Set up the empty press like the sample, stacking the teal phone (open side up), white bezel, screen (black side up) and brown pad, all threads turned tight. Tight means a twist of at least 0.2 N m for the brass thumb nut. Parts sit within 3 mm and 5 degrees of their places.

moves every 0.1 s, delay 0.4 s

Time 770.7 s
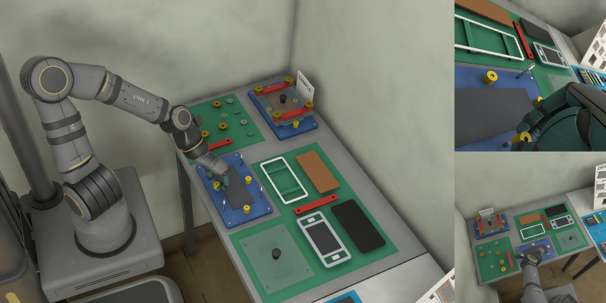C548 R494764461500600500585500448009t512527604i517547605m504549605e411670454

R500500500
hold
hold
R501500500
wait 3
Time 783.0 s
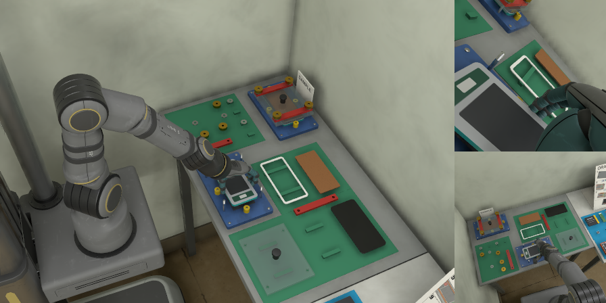C548 R506766460500600500592500540065t512502604i518580605m504580605e434662427

R500506500
R501505499
R502506499
hold
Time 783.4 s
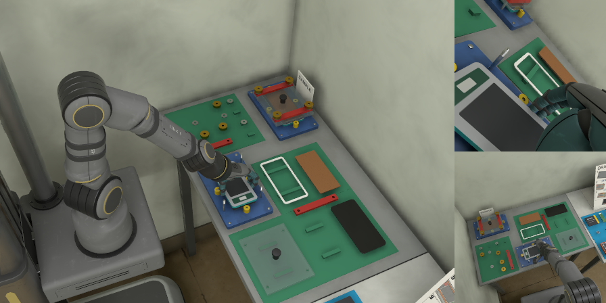C548 R506768461499600500591501541065t512502604i518580605m504580605e435663429

hold
R500500500t502529497i499480500m500490500
Rt500510500i500493501m500497500
Rt500499500i500501500m500501500
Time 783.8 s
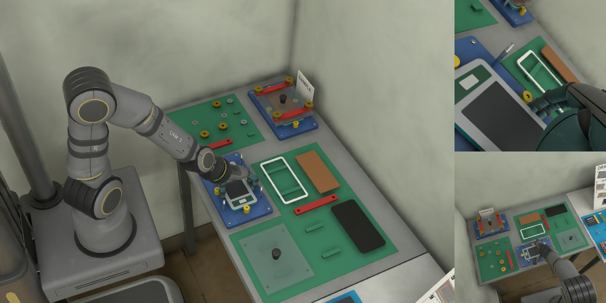C548 R506770461500600500591500541065t512502604i518580605m504580605e437662432

Rt500499500i500501500m500501500
Rt500499500i500502500m500502500
Rt500499500i500502500m500502500
Rt500494500i500505500m500506500
Rt500493500m500507500
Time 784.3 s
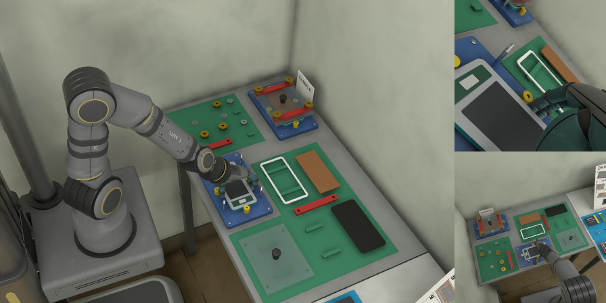C548 R506770461500600500591500540068t512501604i517581605m503581605e437662432

Rt500496500i500501500m500505500
Ri500498500m500501500
Rm500498500
R501499500t500501500m500497500
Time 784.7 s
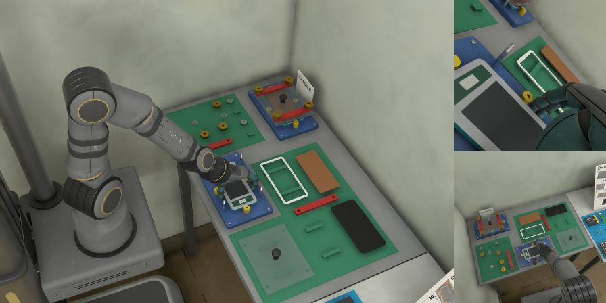C548 R506770461500600500591500540078t512496604i517586605m503586605e437662432

R501497500m500496500
R502488500
R503478500e489498471
R510474501500500499500e496500464
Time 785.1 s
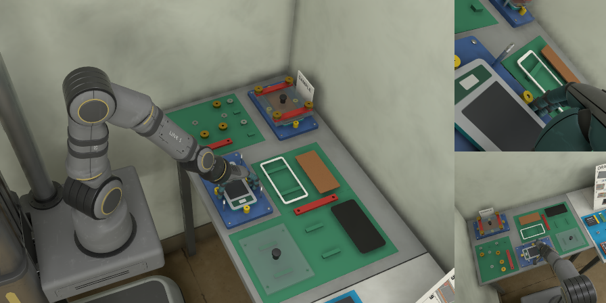C548 R506770461500600500591500540080t512493604i517585605m503588605e437662432

R518477503e508502467
R526482505500500501500e517504477
R531484506e521505487
R536488507e527507491
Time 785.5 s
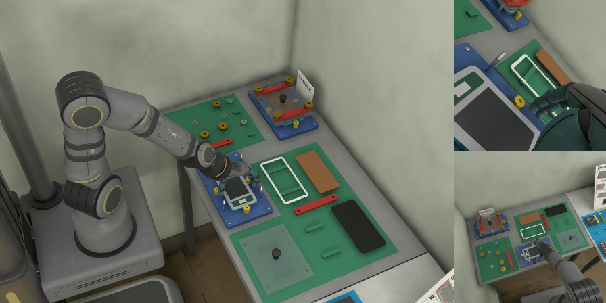C548 R507765461501600500592499540078t512494604i517585605m503584605e435662428

R540491507e533510491
R544494508e538514490
R550496509e544519490
R550500509500499499500
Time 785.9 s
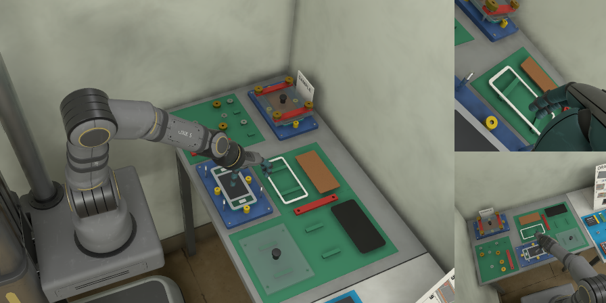C548 R516759463500600500591500540078t512494604i517585605m503584605e439663418

R539509507
R523513504
R509510502
hold
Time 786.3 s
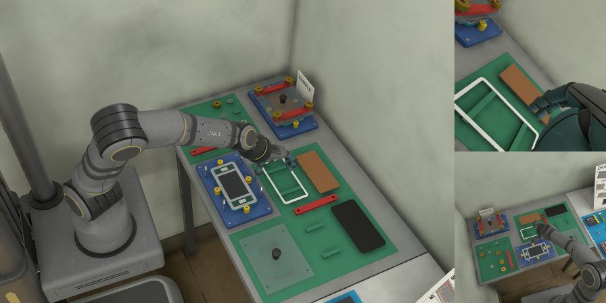C548 R532756466500600500591500540078t512494604i517585605m503584605e453668414

R501500500500500500500
hold
R500500500
Rt500505500i500495500m500496500
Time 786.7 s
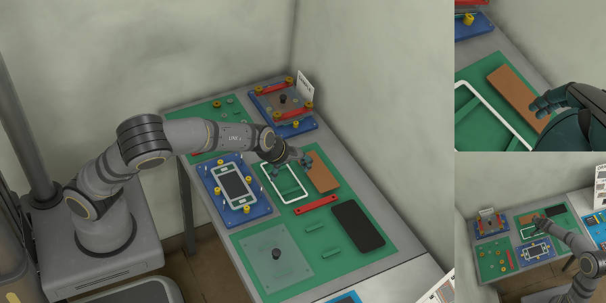C548 R541760467500600500591500541078t512494604i517585605m503584605e463674414

R500502500t500506500i500494500m500495500
R500505500i500494500m500495500
R500509500t500505500i500496500m500495500
R500511499t500506501i500495501m500498500
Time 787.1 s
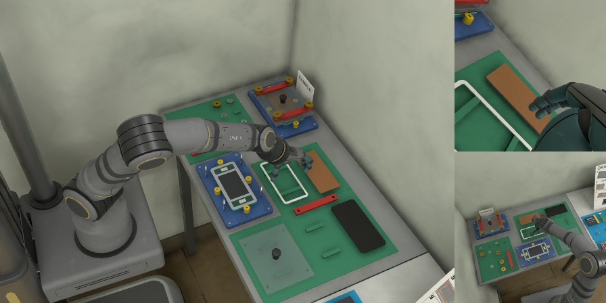C548 R541760467500600500591500541078t512494604i517585605m503584605e463674414

R500514499t500502500i500498500
R500515499m500499500
R500516500
R500514500
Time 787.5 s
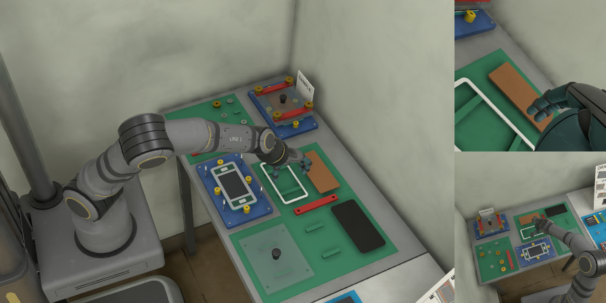C548 R540763467500600500591500541064t513501604i517577605m503578605e464674415

R501512500m500499500
R501510500
R501507500
R500505500
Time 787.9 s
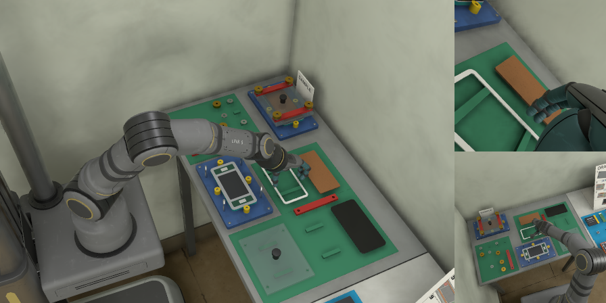C548 R540768467500600500591500541061t513503604i517576605m503577605e466675417

hold
R500501499
hold
hold
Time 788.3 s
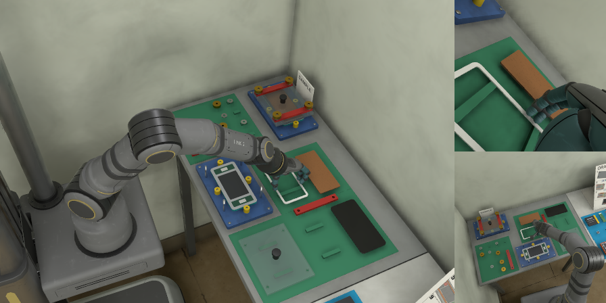C548 R541771467500600500591500541061t513502604i517576605m503576605e467676419

Rt500502500i501498500m500499500
Rt500506500i500494500m500495500
hold
Rt500506500i500494500m500495500
Rt500505500i500494500m500495500
Rt500501500i500499500m500499500
Rt500506500i500496500m500498500
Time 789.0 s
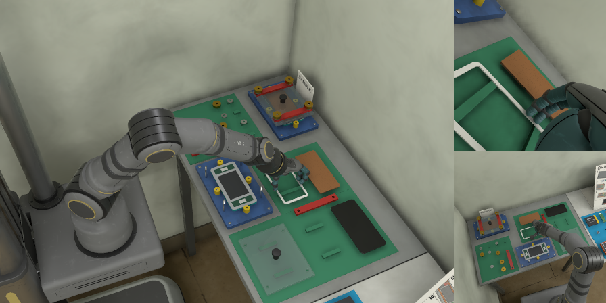C548 R541771467500600500591500541058t513504604i518574605m503576605e467676420

Rt501511500i500493500m500497500
Rt501514499i500491500m500495500
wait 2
R500493500
R499482499
R493466498
R483458496
R467462494
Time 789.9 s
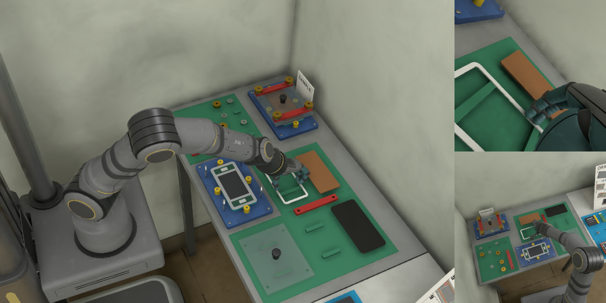C548 R541771467500600500591500541054t513507604i518572605m504574605e467675420

R454473491500500500500e448476497
R451486490
R455494490
R459500492e463492495
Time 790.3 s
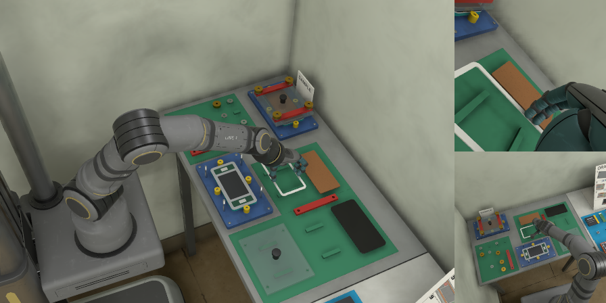C548 R537760466500600500591500541054t513506604i518572605m504574605e461672416

R459507492e469496492
R459515491
R469521493
R482524496
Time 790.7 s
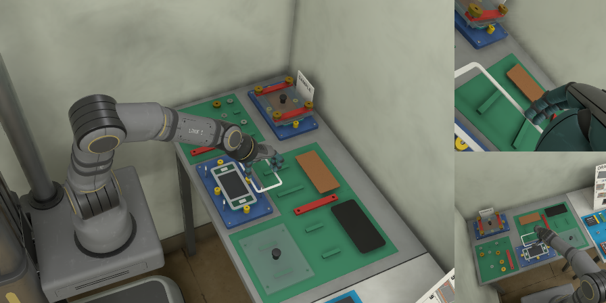C548 R520754463501600500591499541054t513506604i518572605m504574605e443664416

R494518499500500501500
R499510500
hold
hold
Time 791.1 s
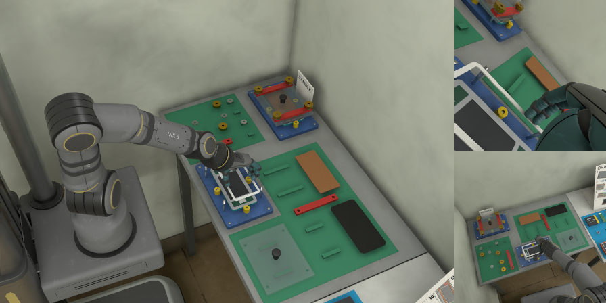C548 R508760460501600500591499541054t513506604i518572605m504574605e433663415

hold
hold
R501501500
R502502500
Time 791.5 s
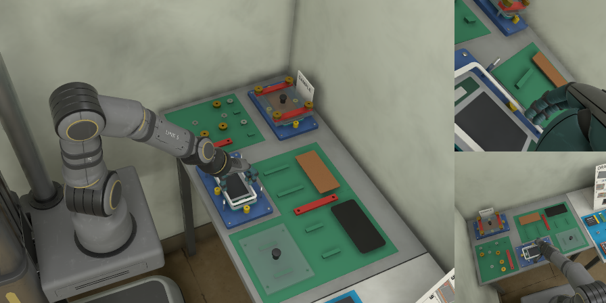C548 R507763460500600500591500541054t513506604i518572605m504574605e434662421

R502504500
R501505500
R501505499
R501505499
R501505499
R500506500
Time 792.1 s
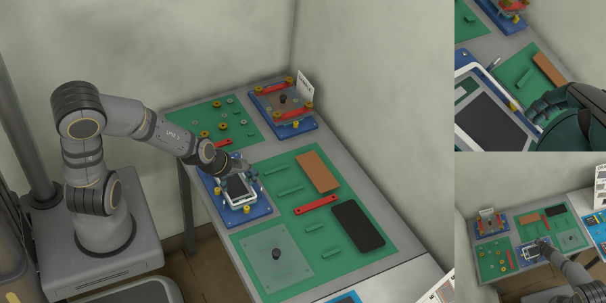C548 R507764461500600500591500541054t513506604i518572605m504574605e434662422

R500506500
R500505500
hold
R501501500
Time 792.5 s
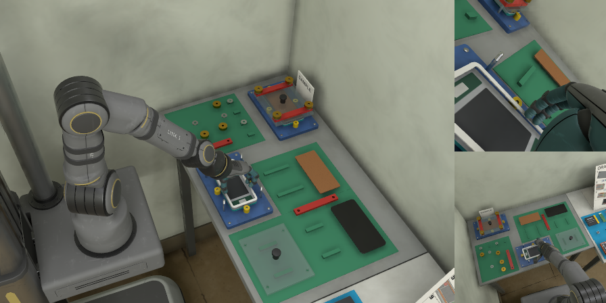C548 R507766460500600500591500541054t513506604i518572605m504574605e435662426

hold
hold
hold
R501499500t501513499m500496499
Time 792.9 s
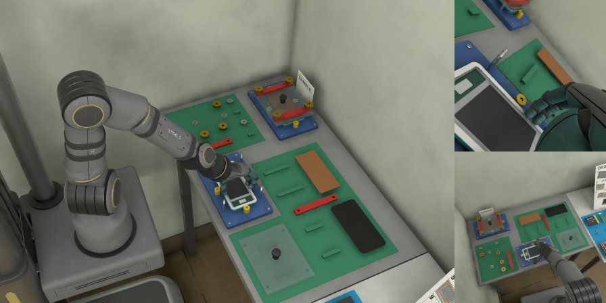C548 R507768460500600500591500541054t513506604i518572605m504574605e435662429

R501498500t500506500i500497500m500499499
R501497500t500498500i500503500m500502500
R501496499t500494500i500506500m500504500
R500495499t500493500i500507500m500504500
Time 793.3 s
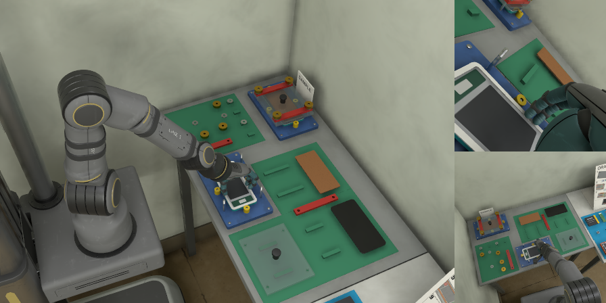C548 R507768460500600500591500541054t513506604i518572605m504574605e435662430

R500493499
R500494500t500498500i500502500
hold
hold
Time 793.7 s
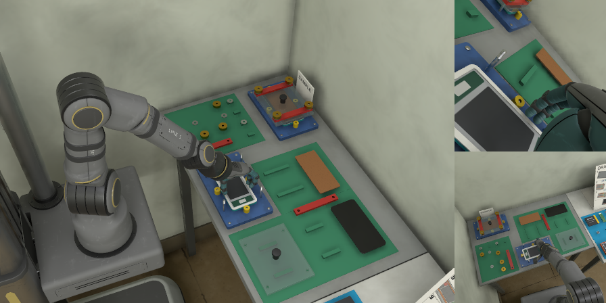C548 R507767460500600500591500541059t512504605i518575605m504577605e435662428

hold
R501490500t500501500i500499500m500499500e496501486
R505479498t500505500i500498500m500498500e494502471
R519472493t500501500i500499500m500499500e501505464
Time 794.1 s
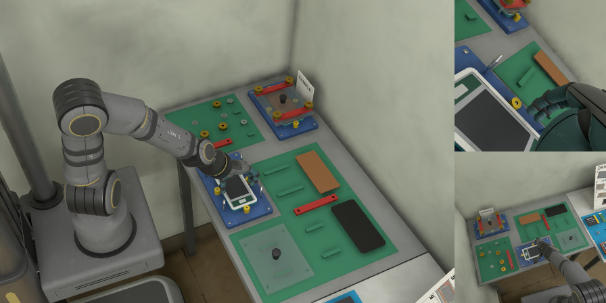C548 R507765460500600500591500541065t512500604i518579605m504578605e435662424

R534474487e514507467
R546485482e528510475
R552495479500500500500e537512479
R556502477
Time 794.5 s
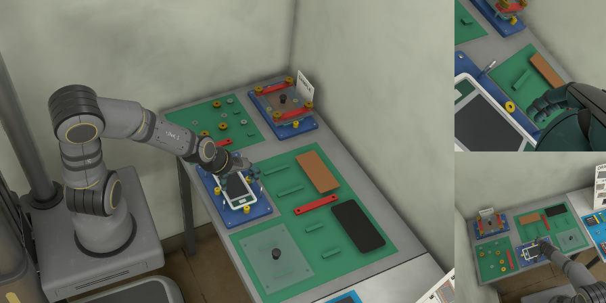C548 R508760460500600500591500541062t512503604i518577605m504577605e434662420

R559504476
R560505475
R561505475
R561505476
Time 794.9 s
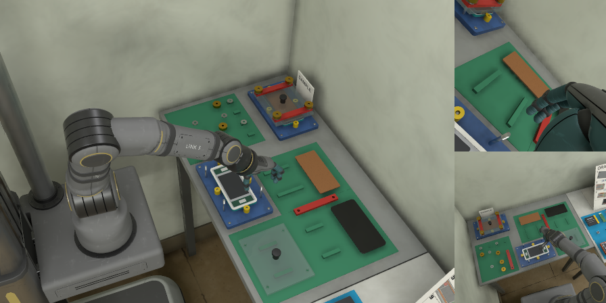C548 R524755454500600501591500541063t512502604i518577605m504577605e442666409

R561504476
R561503476
R561503475
R560503476
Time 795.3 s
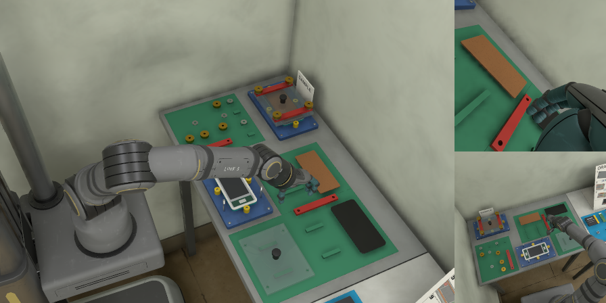C548 R545757446499600500591501541063t512502604i518577605m504577605e458675400

R557503476
R547502480500500499500
R536500485
R521499491
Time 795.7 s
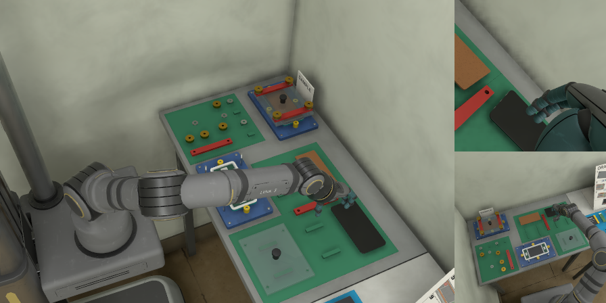C548 R567759437499600500591501541063t512502604i518577605m504577605e472690396

R510498495
hold
hold
hold
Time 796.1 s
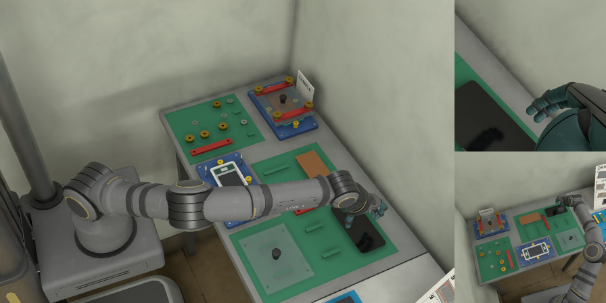C548 R583760431499600500591501542063t512502604i518577605m504577605e483704401

R501506500
R501514501
R501523502500501500500e502512497
R500526502e502512497
R500524501
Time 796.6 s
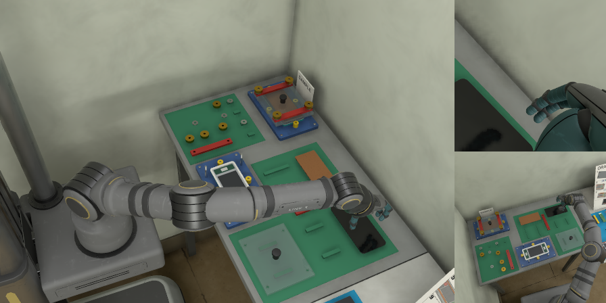C548 R584760430500600500591500541063t512502604i518577605m504577605e485706402

R500518500
hold
R500503500
hold
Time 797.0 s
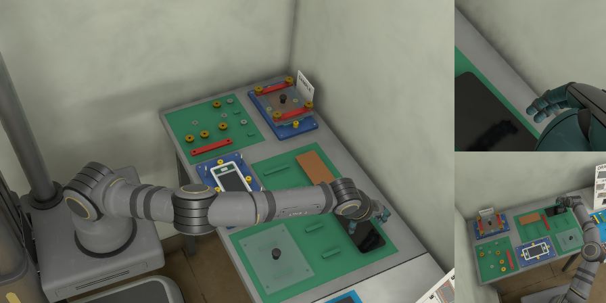C548 R584767431500600500591500541063t512502604i518577605m504577605e485710402

hold
Rt500505500i500495500m500495501
hold
hold
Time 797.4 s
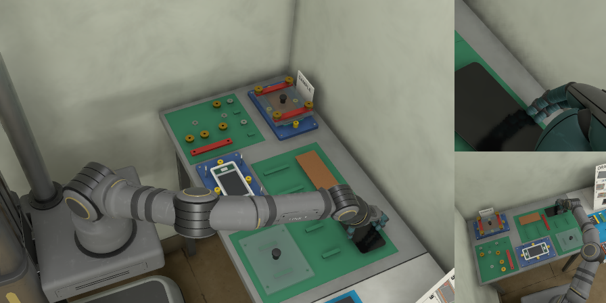C548 R584771431500600500591500541063t512502604i518577605m504577605e486711401

R500502500t500505500i500495500m500495500
Rt500505500i500495500m500495500
Rt500501500i500495500m500499500
Rt501505500i500497500m500499500
Rt501511500i500494500m500497500
Rt501515499i500491499m500495499
Rt501515499
Ri500491500m500495500
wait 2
R500493500
R498482500
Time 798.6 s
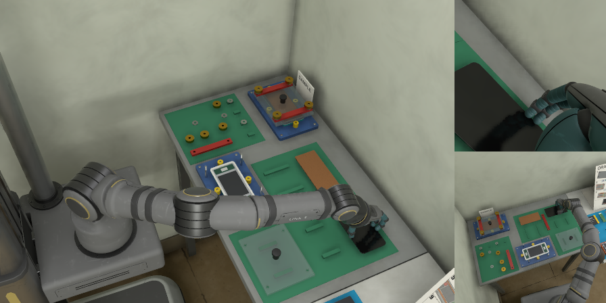C548 R584771431500600500591500540055t512506604i518573605m504575605e486711402

R489468504
R477462509
R462468515
R450480519
R443490522e463455489
R440494523
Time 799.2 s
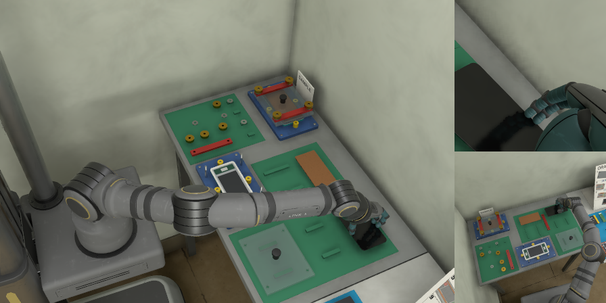C548 R583766431500600500591500541055t512506604i518573606m504575605e485708401

R440496523
R440496523
R440496523
R441495523
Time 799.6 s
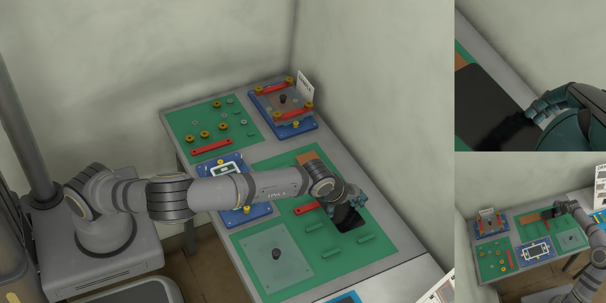C548 R568757437500600500591500540055t512506604i518573606m504575605e474691397

R441495524
R441495524
R441496524e454479521
R441499522e456486513
